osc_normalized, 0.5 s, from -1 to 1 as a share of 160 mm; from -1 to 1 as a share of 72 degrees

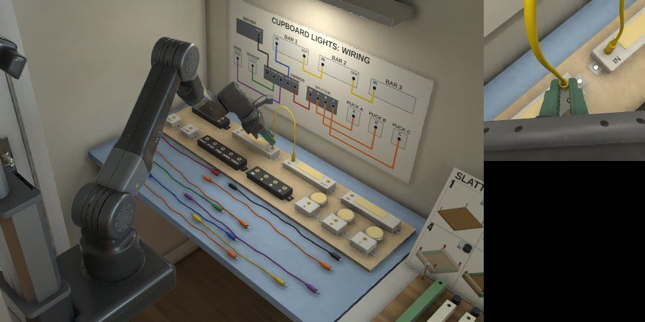R 770 77 75, 46 -36 -81, -61 -79 0, 12. Camera -469 -955 1233, 57 54 -61, 69 -72 1

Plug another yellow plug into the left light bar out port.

[0.001, 0.002, -0.069, 0.000, 0.000, 0.000, 1.00]
